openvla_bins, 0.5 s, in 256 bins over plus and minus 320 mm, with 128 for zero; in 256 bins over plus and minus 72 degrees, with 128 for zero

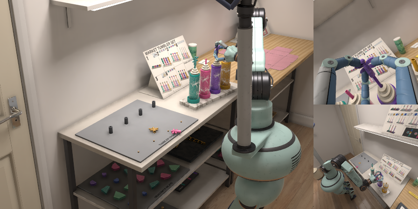R 342 -324 2381, -67 -39 63, 29 64 71, 27, tips 0 -21 133, 21 10 133, -18 9 133. Base. Camera 1057, 0 -90 -44

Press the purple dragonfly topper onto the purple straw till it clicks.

128 135 132 129 126 127 22 128 127 129 128 128 128 127 129 128 128 128 128
